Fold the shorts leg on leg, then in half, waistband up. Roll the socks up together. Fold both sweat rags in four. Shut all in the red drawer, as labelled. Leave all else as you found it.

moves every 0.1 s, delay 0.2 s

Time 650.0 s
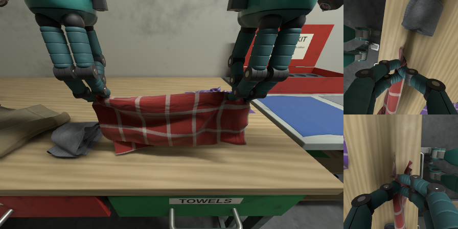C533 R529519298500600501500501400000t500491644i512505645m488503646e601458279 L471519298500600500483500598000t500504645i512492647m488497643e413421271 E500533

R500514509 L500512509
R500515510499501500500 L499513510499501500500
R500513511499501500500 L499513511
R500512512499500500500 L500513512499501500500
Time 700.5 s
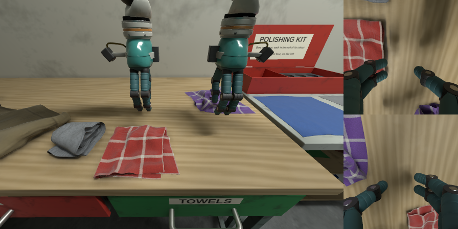C534 R532542323500600500500500400045t500469645i512531647m488530647e593467283 L484544327500600500500500600045t500532646i512470647m488470647e426459288 E500533

B506479500
B508474500
B508470500
B509467500
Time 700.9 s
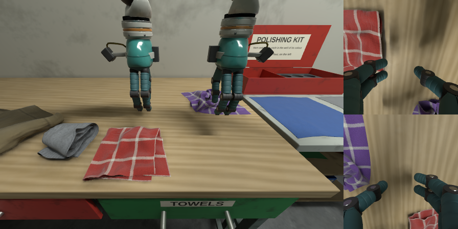C533 R533543324500600500500500400045t500469645i512531647m488530647e593468284 L484545329500600500500500600045t500532646i512470647m488470647e426460289 E500533

B509466500
B510465500
B509466500
B509468500
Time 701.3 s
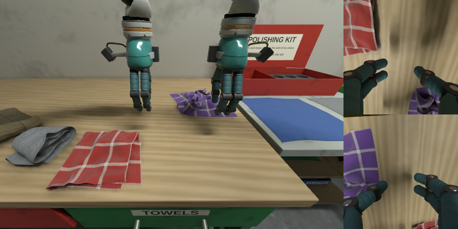C533 R533536321500600500499500400045t500469645i512531647m488530647e593461281 L484538326500600500501500600045t500532645i512470647m488470647e426453287 E500533

L500500500 B508472500
B507476500
B505480500
B504486500
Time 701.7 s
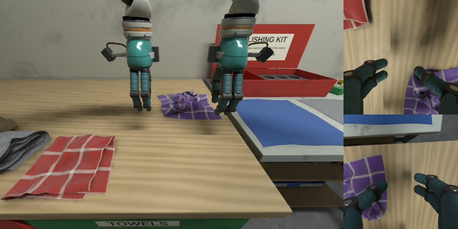C533 R532537321500600500500500400045t500469645i512531647m488530647e592462282 L483539326500600500500500600045t500532646i512470647m488470647e425454286 E500533

B502492500
hold
hold
hold
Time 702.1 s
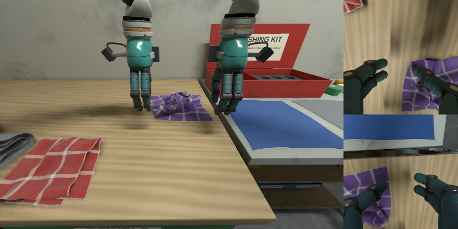C533 R533537323500600500500500400045t500469645i512531647m488530647e593462283 L484539328500600500500500600045t500532646i512470647m488470647e426454288 E500533

hold
hold
hold
hold
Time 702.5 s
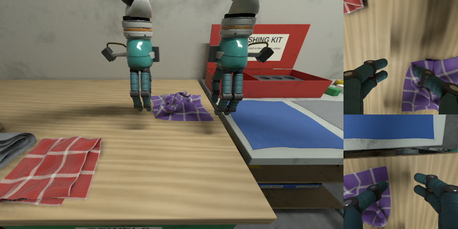C534 R533539323500600500501500400045t500469645i512531647m488530647e594464283 L484541327500600500499500600045t500532646i512470647m488470647e427456286 E500533

R500502503 L501502501
R500505508499500500500 L503504503499500500500
R500509511498500500500 L504507505498500500500
R500511513497500500500 L504509506497500500500
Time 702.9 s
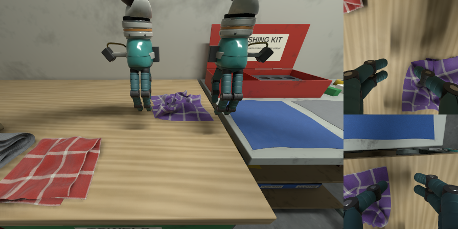C533 R533538324500600500500500400045t500469645i512531647m488530647e593463283 L484539328500600500500500600045t500532646i512470647m488470647e427454288 E500533

R500512512 L504511506497500500500
R500513511498500500500 L504512507498500500500
R500515509 L503514507
R500516507 L502515506
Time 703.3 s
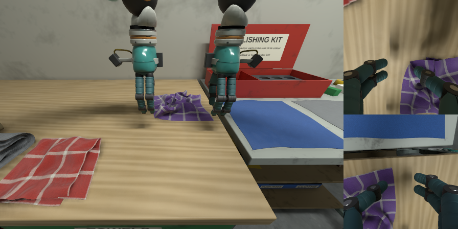C533 R533542328500600496500496400045t500469645i512531647m488530647e589466285 L486543330500600496500504600045t500532646i512470647m488470647e431459289 E500533

R500513504 L502513504500500500500
R500509503 L501510503
R500505502
L500502501
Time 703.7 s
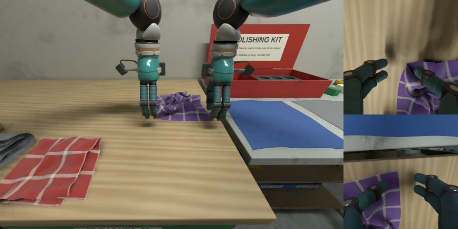C533 R533548331500600494500494400045t500469645i512531647m488530647e585471286 L487549333500600495500505600045t500532646i512470647m488470647e434464290 E500533

hold
L500500500
L500500500
R500503499 L500503500
R500506499 L501506499
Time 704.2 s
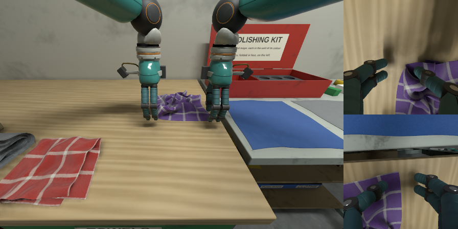C533 R533550332500600495500495400045t500469645i512531647m488530647e585472286 L487551333500600495500505600045t500532646i512470647m488470647e435465290 E500533

R500507499 L501507498
R500506499 L501506499
R500504499 L501504499
hold
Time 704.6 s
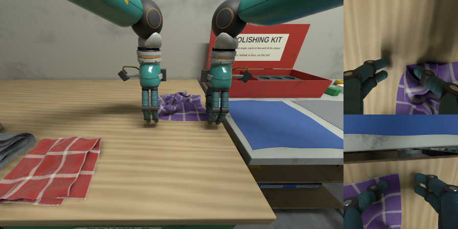C533 R533552332500600495500495400045t500469645i512531647m488530647e585473286 L487553333500600495500505600045t500532646i512470647m488470647e435466290 E500533

L500500500
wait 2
R500501500 L500501500
L500502500
R500502500 L500502500
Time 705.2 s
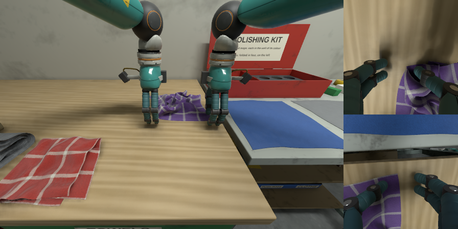C533 R533553331500600495500495400045t500469645i512531647m488530647e585473286 L488554333500600495500505600045t500532646i512470647m488470647e435466290 E500533

L500501500
R500502500 L500502500
R500502500
R500502500 L500502500
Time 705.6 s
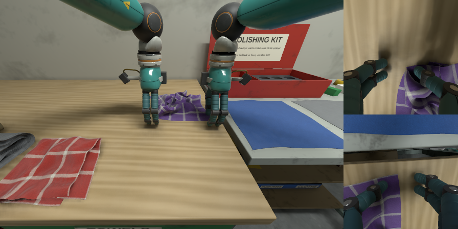C533 R533553331500600495500495400045t500469645i512531647m488530647e585474286 L488554333500600495500505600045t500532646i512470647m488470647e436467290 E500533

R500501500
L500501500
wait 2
R501501499 L499501499
R501502497t500499501 L497501497
R501501495 L494501495
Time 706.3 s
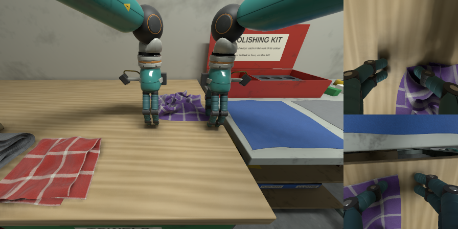C533 R533554332500600495500495400045t500469645i512531647m488530647e585474286 L488555333500600495500505600045t500531645i512470647m488470647e436467290 E500533

R502501493 L492501492
R502502492 L490501491
R502501491t500501500 L490501491
R502501491 L489501491
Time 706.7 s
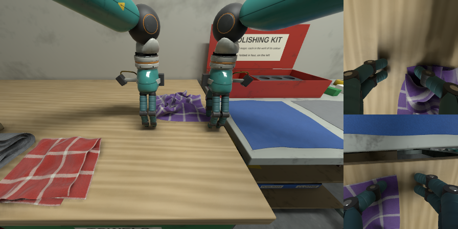C534 R533555329500600495501495400046t500467646i512531647m488530647e588475285 L485557329500600495499505600045t500532645i512470647m488470647e432467288 E500533

R502501491t500502500 L489501491
R502501491 L489500491
R502501492t500502499 L490500491
R502501492 L490501491
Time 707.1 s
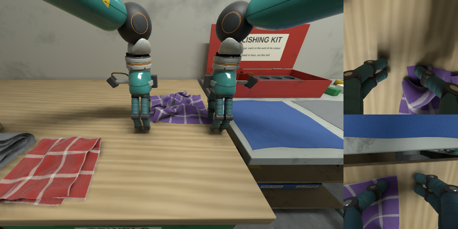C533 R534554326500600495500495400046t500468646i512531647m488530647e590473284 L481555326500600495500505600045t500532645i512470647m488470647e426464289 E500533

R502501491 L490501491
R501500491 L490501491
R501500492 L490501491t500499500
R502501493 L491501492
